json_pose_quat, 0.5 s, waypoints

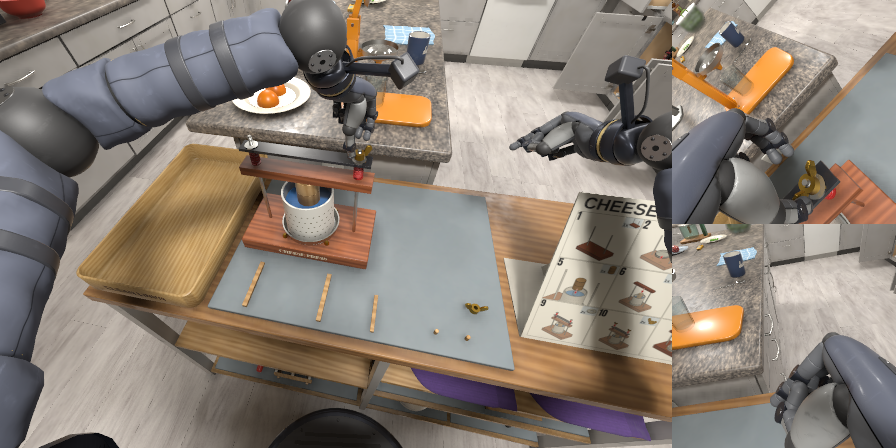R 598 -321 269, 36 59 -72, 85 -52 0, 0, tips 21 44 80, 17 47 124, 6 43 75, -10 40 66, -22 39 60. L 572 -17 291, 0 0 -100, -91 41 0, 44, tips 19 -17 125, 24 -75 125, 6 -76 125, -10 -40 66, -21 -39 59. Base. Head 2 51. Camera 126 2 599, 63 2 -77, 4 -100 0
{"right": {"position": [0.598, -0.321, 0.269], "rotation": [0.184, -0.808, -0.454, -0.327], "gripper": 0.000, "thumb": [0.021, 0.044, 0.080], "index": [0.017, 0.047, 0.124], "middle": [0.006, 0.043, 0.075], "ring": [-0.010, 0.040, 0.066], "little": [-0.022, 0.039, 0.060]}, "left": {"position": [0.572, -0.017, 0.291], "rotation": [0.000, 0.542, -0.840, 0.003], "gripper": 0.044, "thumb": [0.019, -0.017, 0.125], "index": [0.024, -0.075, 0.125], "middle": [0.006, -0.076, 0.125], "ring": [-0.010, -0.040, 0.066], "little": [-0.021, -0.039, 0.059]}, "base": [0.000, 0.000, 0.000], "head": [0.038, 0.884]}

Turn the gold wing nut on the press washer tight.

{"right": {"index": [0.017, 0.048, 0.125]}, "left": {"position": [0.602, -0.034, 0.291], "rotation": [0.002, 0.564, -0.826, 0.002], "gripper": 0.033, "thumb": [0.012, -0.018, 0.124], "middle": [0.007, -0.076, 0.125]}, "base": [0.000, 0.000, 0.001], "head": [0.039, 0.883]}
